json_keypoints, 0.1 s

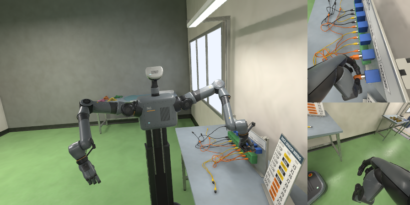R 423 -450 194, -38 17 -91, 89 34 -30, 12, tips 18 26 107, 26 66 109, 6 44 75, -13 40 67. L 373 594 170, 52 39 -76, 80 9 59, 0, tips 15 -37 107, 25 -58 110, 6 -45 63, -14 -43 56. Base. Camera 1475 -227 849, -97 14 -22, 16 98 -9
{"right": {"points": [468.5, -470.6, 303.4, 409.1, -455.3, 199.0, 437.7, -444.5, 189.2], "thumb": [17.6, 26.3, 107.5], "index": [25.7, 66.3, 108.6], "middle": [5.6, 43.6, 75.1], "ring": [-13.1, 40.4, 66.9]}, "left": {"points": [310.7, 546.7, 261.6, 380.6, 594.5, 176.1, 364.6, 592.6, 164.2], "thumb": [14.7, -36.8, 106.7], "index": [25.0, -58.5, 110.0], "middle": [5.6, -45.2, 63.3], "ring": [-13.6, -43.1, 56.4]}, "base": [0.0, 0.0, 0.000]}

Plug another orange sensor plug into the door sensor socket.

{"right": {"points": [469.7, -470.0, 302.8, 409.9, -454.9, 198.6, 438.9, -443.9, 188.7], "thumb": [17.5, 26.3, 107.4], "index": [25.7, 66.7, 108.5], "middle": [5.6, 43.7, 74.3], "ring": [-13.1, 40.4, 67.6]}, "left": {"points": [315.7, 550.4, 264.2, 386.5, 598.3, 179.4, 370.5, 596.7, 167.5], "thumb": [20.7, -56.2, 94.8], "index": [23.0, -35.4, 93.8], "middle": [5.6, -45.2, 63.2], "ring": [-13.4, -43.2, 56.4]}}
